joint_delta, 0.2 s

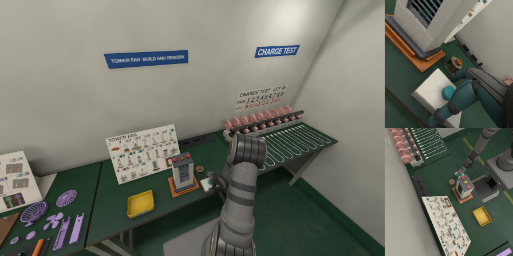R joints 38 34 3 136 134 28 -169, 385 -132 23, 0 0 -100, 100 3 0, 81, tips 13 -10 103, 20 89 104, 6 89 105. Torso joints 570. Base. Camera 21 127 776, 75 -29 -60, -36 -93 0

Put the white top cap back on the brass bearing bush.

R492507493500516507487500t500500500i500500500m500500500 B500500500
